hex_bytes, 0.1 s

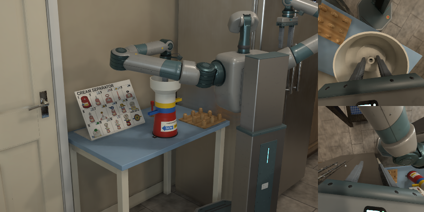R 744 375 2258, 0 100 0, -86 0 -51, 60. L 38 618 2156, 0 100 -1, -17 -1 -99, 42. Base. Camera 883, 0 32 95, 100 0 0

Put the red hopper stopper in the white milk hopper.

8008008008008008008877FB8007A4800800800AC8800800800
